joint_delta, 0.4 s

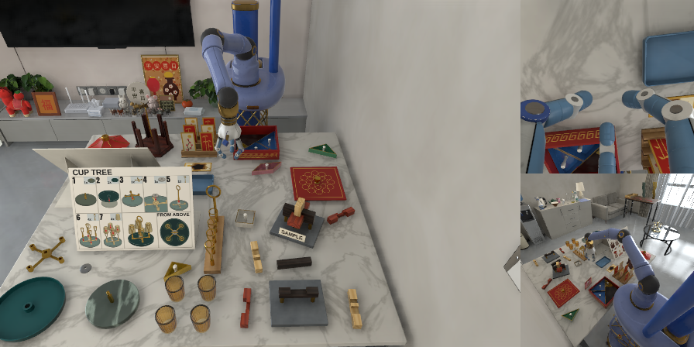R joints 28 62 47 68 136 -68 -35, 644 -51 176, 0 -1 -100, -59 -81 1, 38, tips 0 -27 147, 23 13 147, -24 13 147. Torso joints 585. Base. Camera 1782 49 1027, -77 1 -64, 1 100 0

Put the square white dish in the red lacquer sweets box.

R447567525313477414293500t500501500i500500501m500500500 B500500500
